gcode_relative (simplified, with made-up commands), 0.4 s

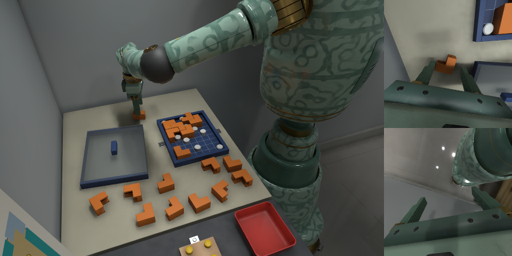R 131 -282 696, -26 4 -96, 3 100 3, 110. L 506 348 801, -1 -2 -100, -66 75 0, 61. Base. Camera -202 898 1410, 48 -60 -64, -78 -63 0

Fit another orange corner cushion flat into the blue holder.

T2 G91 G1 X10.6 Y2.1 Z-3.6 A-0.4 B-0.1 C-1.1 S61.0
